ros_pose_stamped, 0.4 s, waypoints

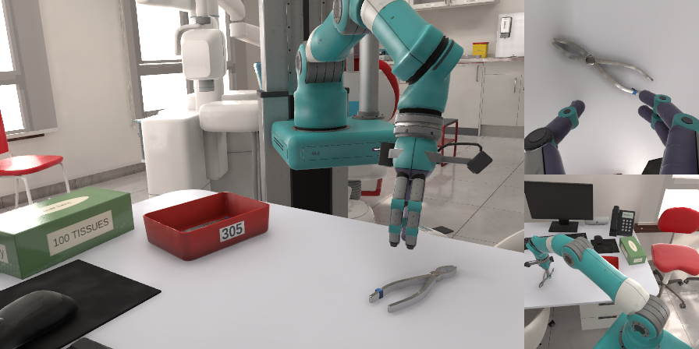R 640 -34 64, 22 -19 -96, 84 -46 29, 57, tips 0 -36 122, 10 35 123, -10 35 123. Camera 1170 -277 293, -96 11 -25, 12 99 -4
pose: {position: {x: 0.6398, y: -0.0343, z: 0.0643}, orientation: {x: 0.852, y: 0.502, z: 0.048, w: 0.140}}
gripper: {position: 0.0570}
thumb: {thumb_x: 0.0000, thumb_y: -0.0361, thumb_z: 0.1224}
index: {index_x: 0.0097, index_y: 0.0351, index_z: 0.1230}
middle: {middle_x: -0.0097, middle_y: 0.0354, middle_z: 0.1230}

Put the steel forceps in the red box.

pose: {position: {x: 0.6591, y: -0.0375, z: 0.0691}, orientation: {x: 0.617, y: 0.763, z: -0.005, w: 0.194}}
gripper: {position: 0.0572}
thumb: {thumb_x: 0.0000, thumb_y: -0.0356, thumb_z: 0.1224}
index: {index_x: 0.0097, index_y: 0.0354, index_z: 0.1230}
